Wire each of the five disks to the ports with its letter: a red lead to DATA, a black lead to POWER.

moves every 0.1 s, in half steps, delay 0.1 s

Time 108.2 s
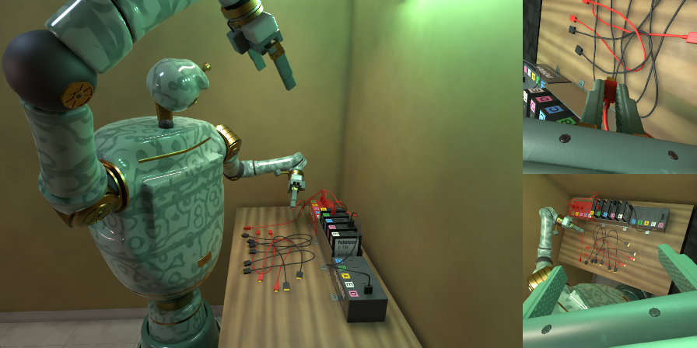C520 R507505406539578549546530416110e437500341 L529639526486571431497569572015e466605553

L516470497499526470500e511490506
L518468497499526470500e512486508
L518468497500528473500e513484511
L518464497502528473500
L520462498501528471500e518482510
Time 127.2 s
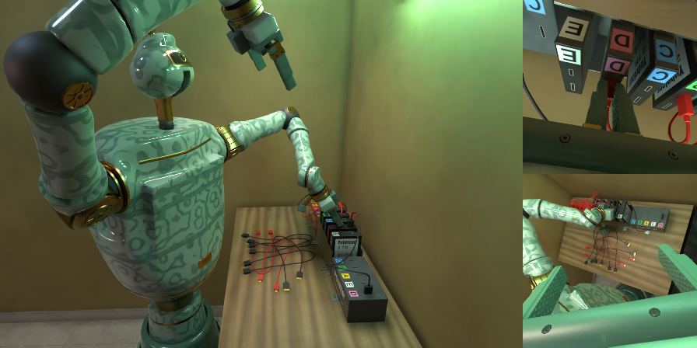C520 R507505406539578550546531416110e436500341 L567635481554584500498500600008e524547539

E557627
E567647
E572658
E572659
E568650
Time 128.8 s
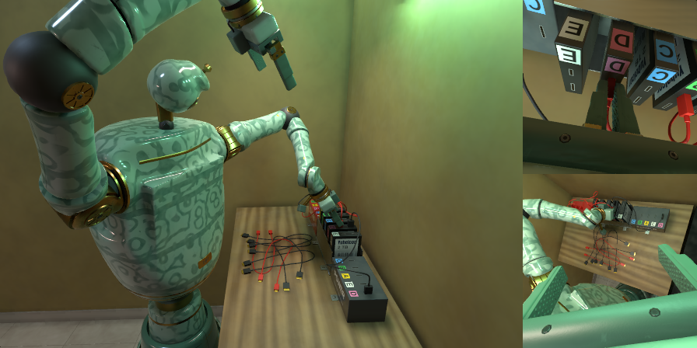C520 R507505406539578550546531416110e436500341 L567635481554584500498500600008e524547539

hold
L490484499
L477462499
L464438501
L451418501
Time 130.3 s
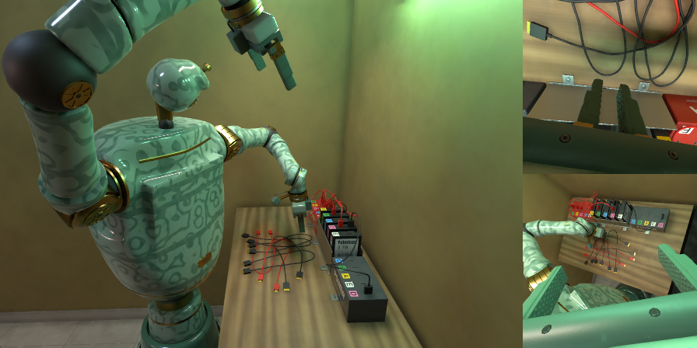C520 R507505406539578549546531416110e436500341 L534646492513599501510498599019e504569557

L459530489511528524500e493582483
L460524487514530523500
L462522488514530523500
L464522489512530523500
L465524491512530523500
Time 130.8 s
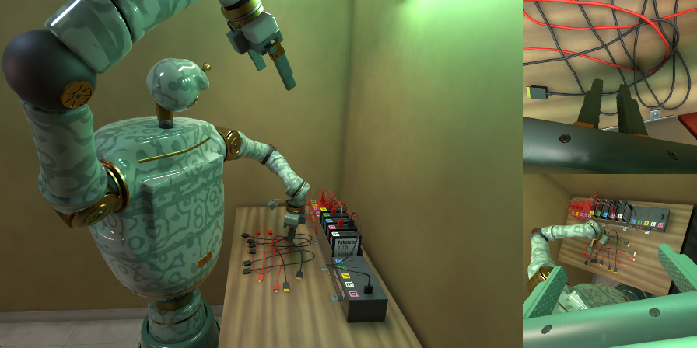C520 R507505406539578549546531416110e436500341 L523656491490599512538492592019e503587551

L465522491512530523500
L465522491512530523500
L465520491512530523500
L464514501515530519500
L465506516517530518500
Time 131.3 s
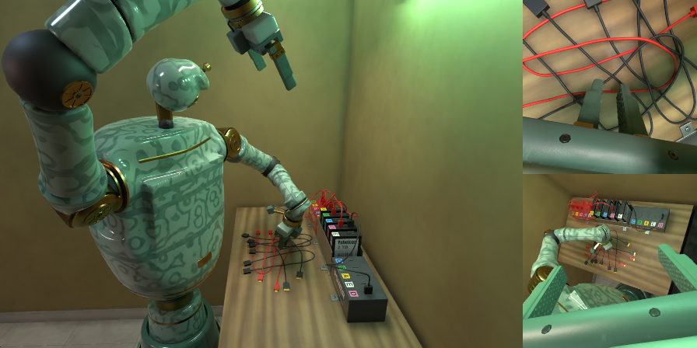C520 R507505406539578549546530416110e436500341 L514662488476593527563494577019e506599543

L465496533519530514500
L465486546519530512500
L464480554522530511500
L466480554522530511540
L467480552522530511540e523470501
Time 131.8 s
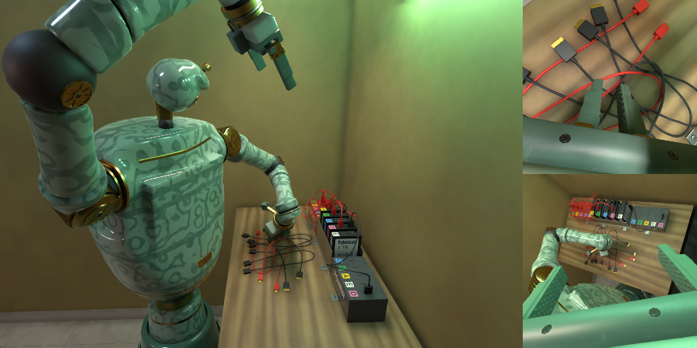C520 R507505406539578549546531416110e436500341 L504659499476583550583490555021e509597541

L467480552522530511540e528468498
L467478552522530511500e525472495
L466478554522530511500e523474493
L467480552522530511500e524478489
L469480553522530511500e522486484
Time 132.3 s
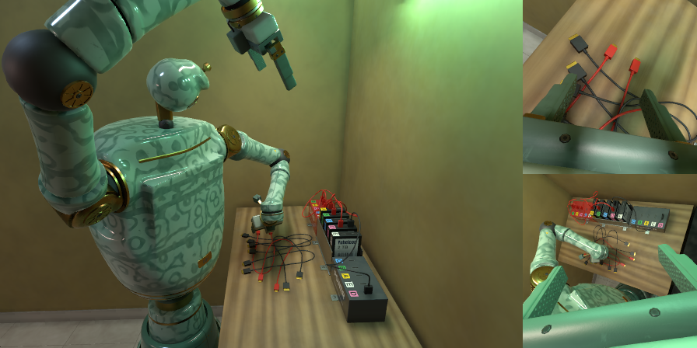C520 R507505406539578549546531416110e436500341 L496654513486570570596491528077e515590541

L470494547522532511500e524498476
L475516540522532511500e523516465
L485534527519526512500e516530461
L494546513513518511500e506536466
L499538504506510506500e501528477
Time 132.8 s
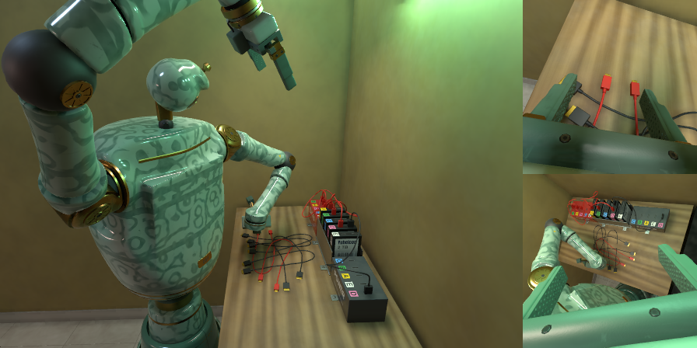C520 R507505406539578549546530416110e436500341 L490657523500556583600498501077e520591534

L498518499e499512491
L498504499e500502500
hold
L500500500500500500460
L500502506500500500460
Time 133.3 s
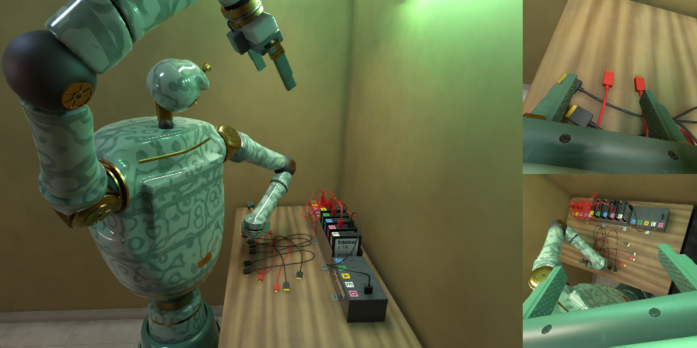C520 R507505406539578550546531416110e436500341 L490661523501554584600500498074e521595531

L500510519500500500469e492494512
L501518530e485494520
L501524536
L501526538
L500526540
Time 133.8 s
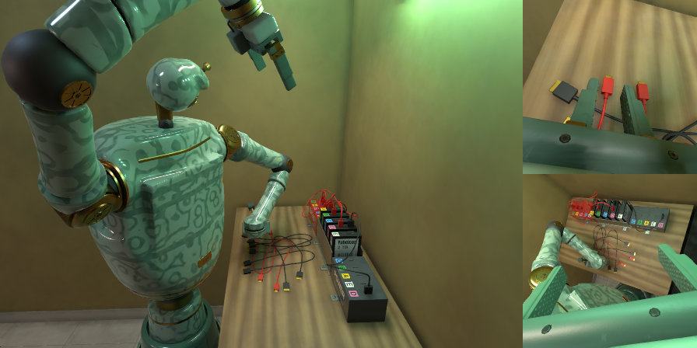C520 R507505406539578550546531416110e436499341 L490665528501554584600500498028e518594535

L501526532
L501528517
L500524506
L500516500
L499508497
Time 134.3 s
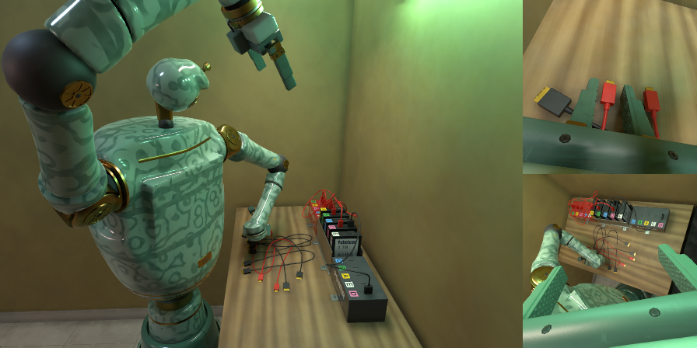C520 R507505406539578550546531416110e436499341 L491672535501554584600500498028e514595538

hold
L498502499498500499472
hold
hold
hold
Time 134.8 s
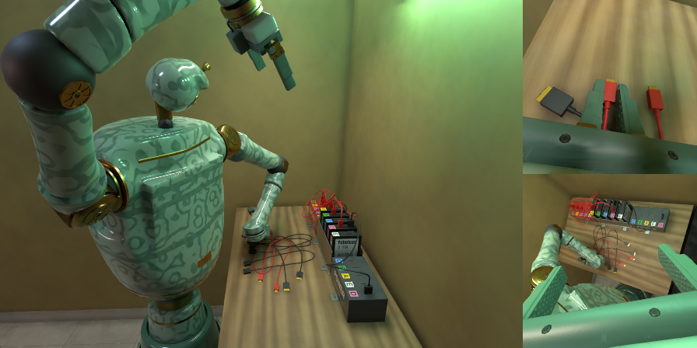C520 R507505406539578550546531416110e436499341 L490673535501554584600501498015e513596538

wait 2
L496488499
L486474498
L469464499
L452462500
L441468500
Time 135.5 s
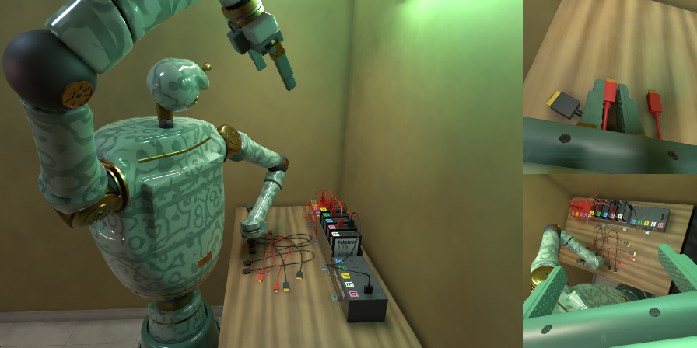C520 R507505406539578549546531416110e436499341 L488669534502555583600500498015e514594539

L435478500
L433484500
L434484498
L446486498
L460490500
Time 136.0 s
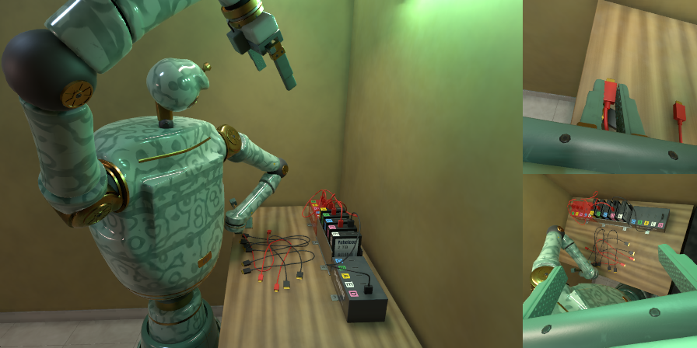C520 R507505406539578549546531416110e436499341 L471662534502555584600500498015e513599536

L479496500
L492498500
hold
hold
hold
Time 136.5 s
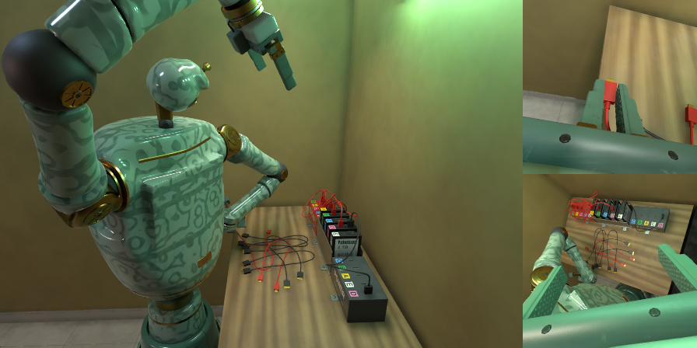C520 R507505406539578549546531416110e436499341 L465661534501554584600500498015e513602534

hold
R500500500 L500498500
L500496500
Re501496496 L500492500e506490494
L500488500e510486488
R498500499e498490493 L500484500e510482488
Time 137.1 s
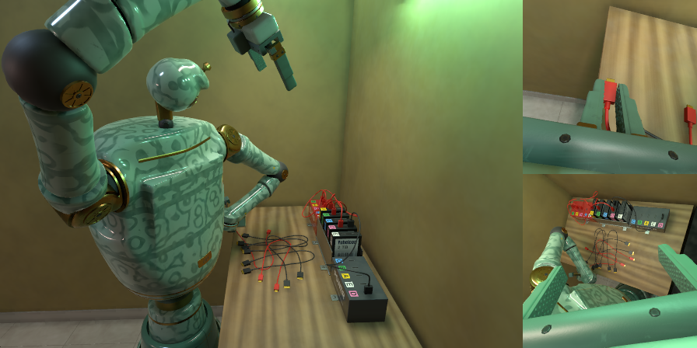C520 R507505406539578549546531416110e437499341 L466660534501554584600500498015e513601534

Re496490492 L498482499e507480490
Re496486492 L498478499e505476491
R500500500e496486492 L500476500e505474491
Re497484491 L499474502e507470492
Re497482491 L500470500e505466491
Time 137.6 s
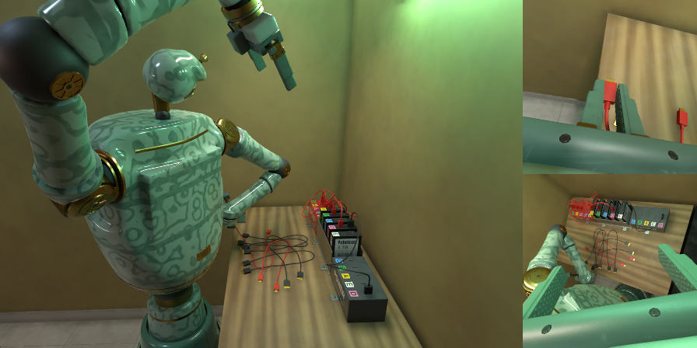C520 R507505406539578550546531416110e436496339 L466655534501554584600500498015e515595531

Re495480490 L500468500e505464491
R500502500e497480491 L498464499e505462491
Re495478488 L498462499e505460491
Re495476488 L500460500e503456490
Re495474488 L500460500e503454490
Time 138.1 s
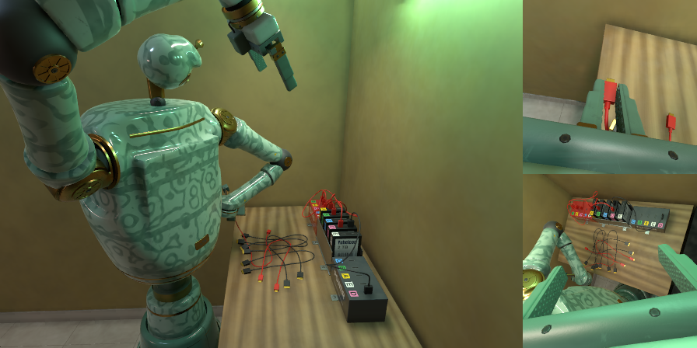C520 R507506406539578550546531416110e435491336 L465646534501555584600500498015e516586529

Re497474489 L500458500e503452490
Re497472491 L497456501e503452490
R501500498e497472491 L500454500e505450491
Re497474491 L500452500e505450491
Re499474491 L500452500e505450491
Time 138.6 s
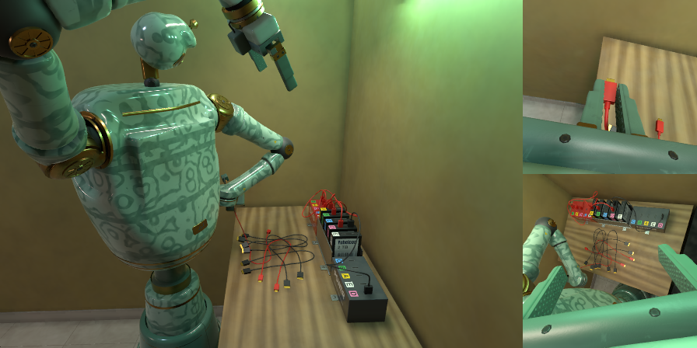C520 R507506406539578550546531416110e433484333 L466635534501555584600500498015e517573526

Re499474491 L500452500e506450489
Re499472491 L500450500e506450487
Re498472493 L498450499e506450487
Re500472494 L498452499e506452489
Re500474494 L500456500e505452491
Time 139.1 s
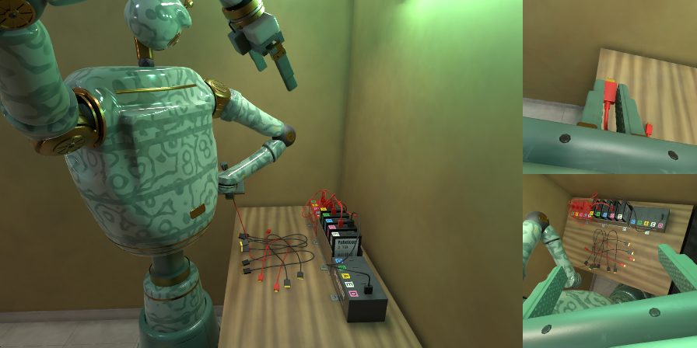C520 R507506406539578550546531416110e433477331 L466622534501555584600500498015e519560524

R500498500e500474494 L500458500e505454491
Re502474494 L500460500e503456490
Re502474494 L500458500e504454489
Re502472494 L500458500e504454489
Re502472494 L500458500e504454487
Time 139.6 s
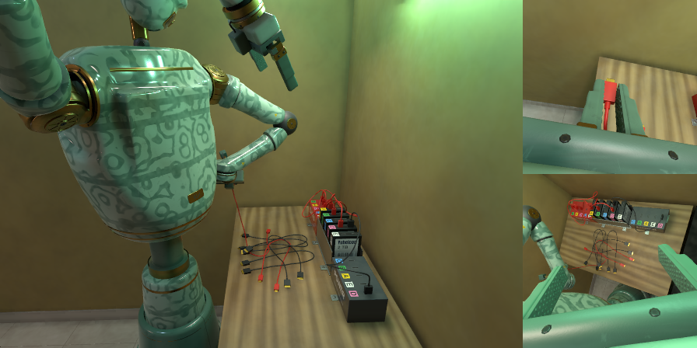C520 R507506406539578550546531416110e433470329 L466611534501555584600500498015e520548521

Re504472495 L499458502e504454487
R500498500e504472495 L499458502e503454490
Re504472495 L500462500e500458494
Re504472495 L498464499e499460497
Re503474497 L498466499e496462499
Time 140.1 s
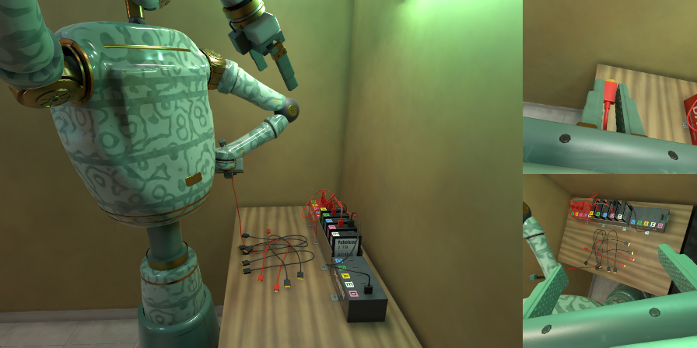C520 R507505406539578550546531416110e434463328 L466601534501554584600500498015e521536518

Re505478497 L500468500e497466501
Re503482497 L500472500e499470502
Re503484499 L500474500e500474500
R500498500e503484499 L500476500e500478500
Re503486499 L500480500e500480500
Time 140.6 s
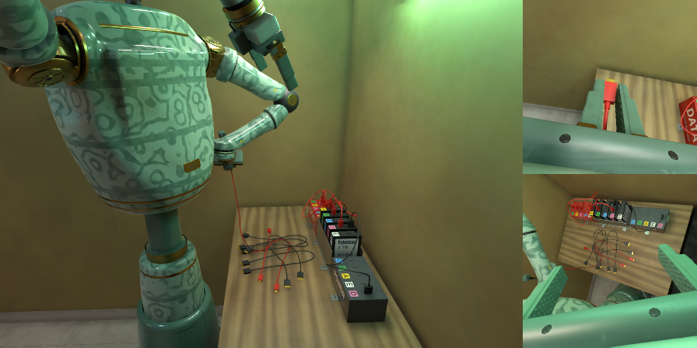C520 R507506406539578550546531416110e435457327 L466593534501555584600500498015e520527518

L498482499e500484500
L498486499e500488500
R498498499 L500490500e500490500
L500492500
hold
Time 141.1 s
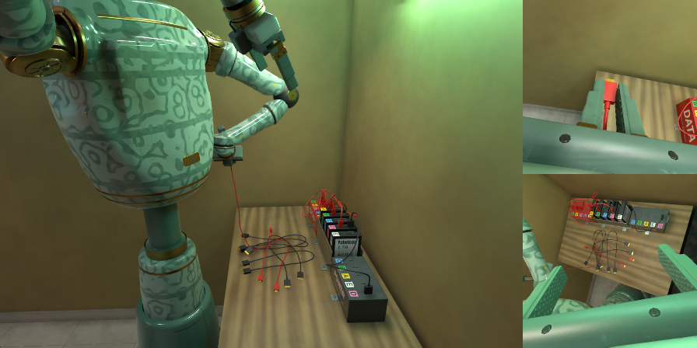C520 R507505406539578550546531416110e435455327 L466589534501555584600500498015e520523518

hold
R500498500
hold
hold
hold
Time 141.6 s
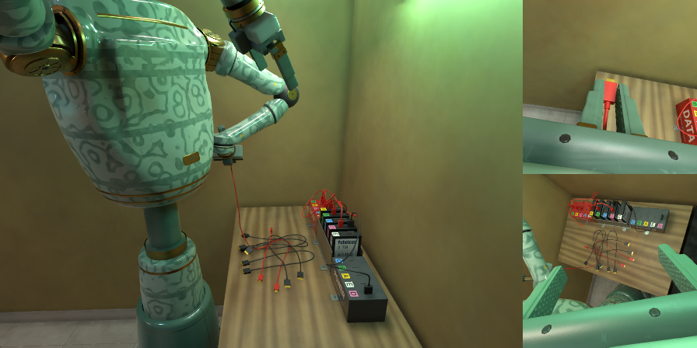C520 R507505406539578550546531416110e435454327 L466589534501555584600500498015e520523518

hold
hold
hold
hold
hold
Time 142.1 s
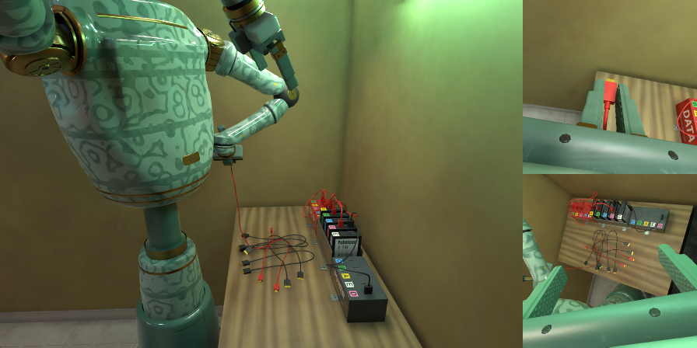C520 R507505406539578550546531416110e435454327 L466588534501555584600500498015e520523518

hold
R500500500e503496499 L500494500e500492500
Re503492499 L500486500e500486500
Re504488499 L500480500e499480502
Re504486499 L497476501e499476502
Re505482497 L497472501e498472499
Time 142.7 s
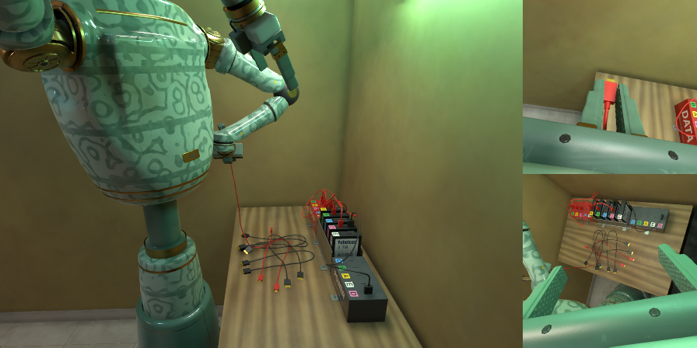C520 R507505406539578550545531416110e436453327 L466586534501555584600500498015e520520518

R498502499e507480498 L500468500e498468499
Re507478498 L500462500e500462500
Re509476499 L500458500e500460500
R500500500e509476499 L500458500e500458500
Re511474499 L500456500e500458500
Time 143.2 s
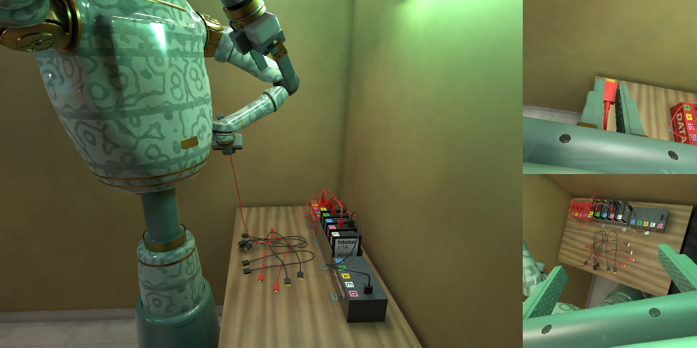C520 R507506406539578550546531417110e438448326 L466577534501555584600500498015e520511519

Re510474501 L498454499e500456500
Re511476499 L498454499e500456500
Re511476499 L500456500e501456498
Re510476501 L500458500e500458500
Re510478501 L500460500e500460500
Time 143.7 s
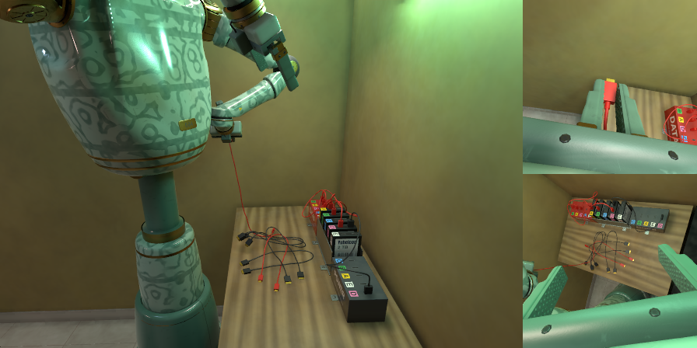C520 R507506406539578550546531417110e440441326 L466565534501555584600500498015e520500518

R500498500e510480501 L497462501e498462499
Re508482500 L498466499e498466499
Re508484502 L498470499e500472500
Re506488502 L500476500e500476500
L500480500e500482500
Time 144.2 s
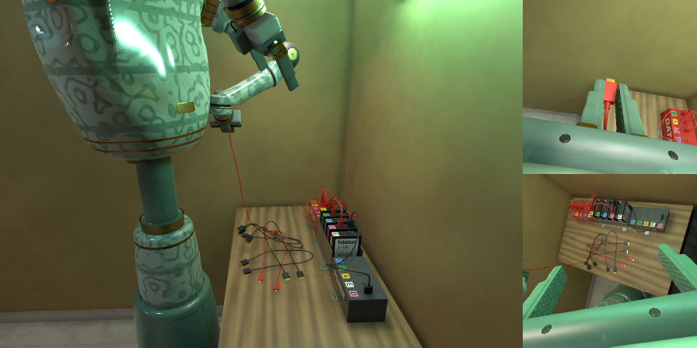C520 R507505406538578550546531417110e443436326 L465556534501555584600500498015e520491518

L500486500e498488499
hold
hold
hold
hold
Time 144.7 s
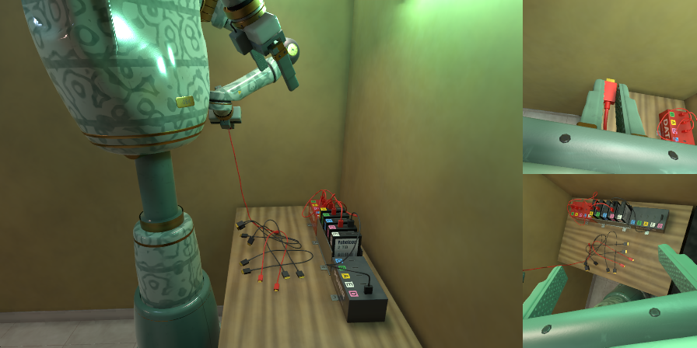C520 R507506406539578550546531417110e443435327 L466554534501554584600500498015e520488519

hold
hold
hold
hold
hold
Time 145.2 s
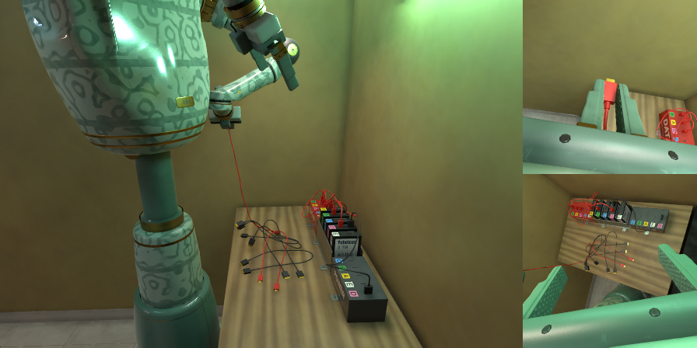C520 R507505406539578550546531417110e443435327 L466554534501554584600500498015e520488518

hold
hold
hold
hold
hold
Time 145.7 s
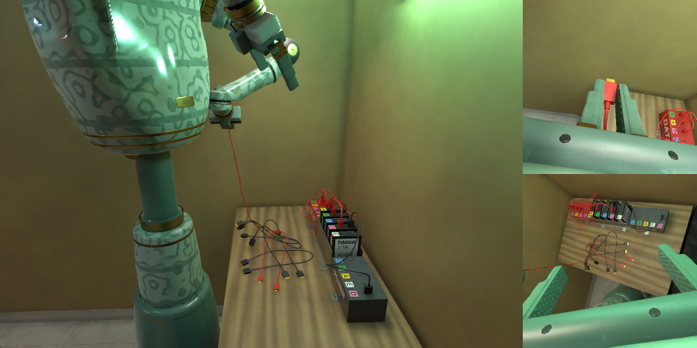C520 R507505406539578550546531416110e443435327 L466554534501554584600500498015e520488518

hold
L505488510500496500500e496482534
L512476521499490502500e488462572
R500498500 L520466531499484502500e477440606
L526460538499480502500e456430620
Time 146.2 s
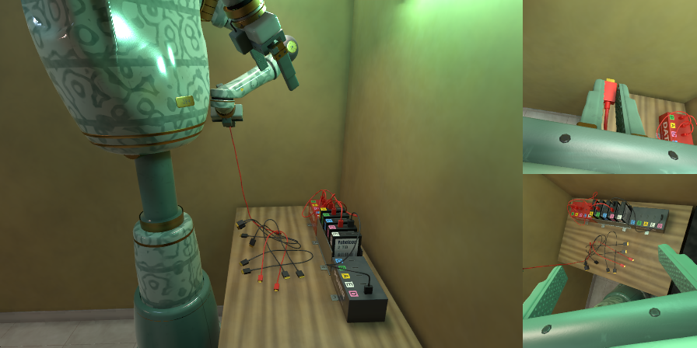C520 R507505406539578550546531417110e443435327 L467551536498555584600501502015e519484526

L527454542501478504500e441422620
L529452543501480504500e430422610
L529452541501480503500e426430590
L529452541501480503500
L529452541501480503500
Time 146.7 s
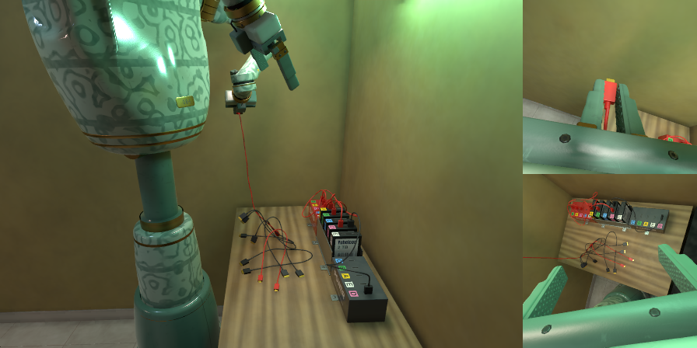C520 R507505406539578550546531417110e443435326 L475540546480555581598504521015e503464555

L530452539501478503500
L530452539501480503500
L530452539499482502500
L528450538499484497500
L524450537495486494500
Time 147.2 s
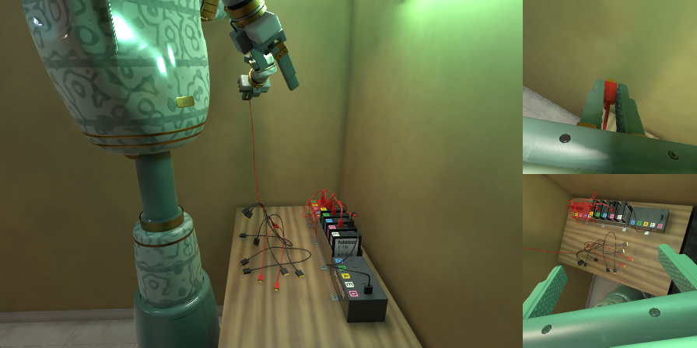C520 R507505406539578550546531417110e443435326 L483527556464554576592506539015e485451567

L523448534493492489500e437458514
L521446532492496487500e436452511
L521442532490498484500e426458508
L521446532490498484500e425470506
L517456526492498487500e443474501
